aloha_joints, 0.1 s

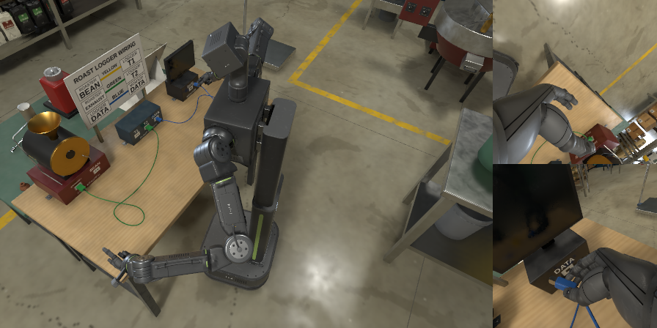R joints -9 101 -47 104 138 18 48, 417 -506 964, 62 52 -59, 39 -86 -34, 9, tips 13 27 105, 21 48 105, 5 49 105, -8 36 47, -19 35 43. L joints -47 39 51 105 97 -54 125, 343 530 1021, 96 -27 0, 0 0 100, 64, tips 13 -1 104, 20 -77 105, 5 -78 105, -8 -34 55, -18 -33 50. Torso joints 839. Base. Camera -177 829 2096, 13 -60 -79, -96 -27 5
[-0.822, 0.674, 0.892, 1.832, 1.700, -0.935, 2.184, 0.79, 0.013, -0.001, 0.104, 0.020, -0.077, 0.105, 0.005, -0.078, 0.105, -0.008, -0.034, 0.055, -0.018, -0.033, 0.050, -0.150, 1.764, -0.812, 1.818, 2.416, 0.319, 0.838, 0.11, 0.013, 0.027, 0.105, 0.021, 0.048, 0.105, 0.005, 0.049, 0.105, -0.008, 0.036, 0.047, -0.019, 0.035, 0.043, 0.839, 0.000, 0.000, 0.000]

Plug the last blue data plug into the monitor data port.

[-0.822, 0.673, 0.891, 1.831, 1.700, -0.935, 2.182, 0.79, 0.013, -0.001, 0.104, 0.020, -0.078, 0.105, 0.005, -0.077, 0.105, -0.008, -0.034, 0.054, -0.018, -0.033, 0.050, -0.395, 1.808, -0.566, 1.829, 2.879, 0.378, 0.629, 0.00, 0.016, 0.046, 0.098, 0.018, 0.038, 0.101, 0.004, 0.040, 0.101, -0.008, 0.036, 0.046, -0.018, 0.035, 0.043, 0.839, 0.000, 0.000, 0.000]
